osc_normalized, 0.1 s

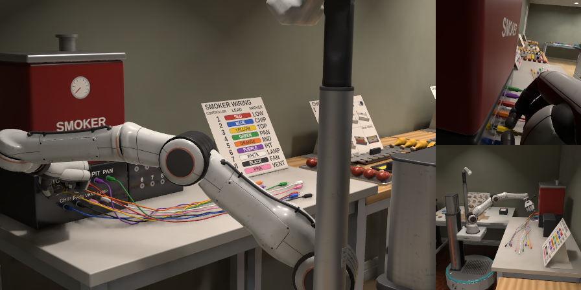R 812 147 98, 51 -27 -81, -7 -96 28, 0, tips 24 52 154, 26 79 157, 9 64 89, -15 61 80, -32 59 72. Base. Camera -614 939 522, 71 -68 -18, -69 -72 0

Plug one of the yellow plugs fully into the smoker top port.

[0.003, -0.001, -0.001, 0.000, 0.000, 0.000, 1.00, 0.000, 0.000, 0.000, 0.000, 0.000, 0.000, 0.000, 0.000, 0.000, 0.000, 0.000, 0.000, 0.000, 0.000, 0.000, 0.000, 0.000, 0.000]
